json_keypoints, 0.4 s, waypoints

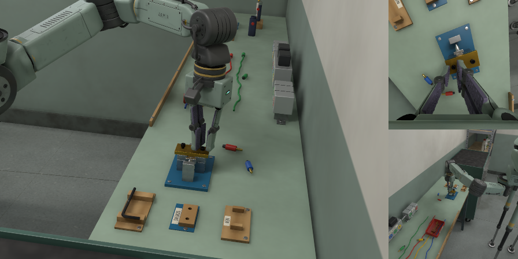R 693 9 75, 0 0 -100, -91 42 0, 15. Base. Camera 691 -896 543, -2 90 -44, 100 5 6
{"arm": {"points": [693.0, 8.4, 194.9, 709.1, 1.3, 74.9, 677.2, 16.0, 74.9]}, "base": [0.0, 0.0, 0.000]}

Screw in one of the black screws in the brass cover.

{"arm": {"points": [688.5, 9.9, 194.7, 705.2, 15.2, 74.7, 671.8, 4.7, 74.7]}, "base": [-0.4, -0.1, 0.000]}
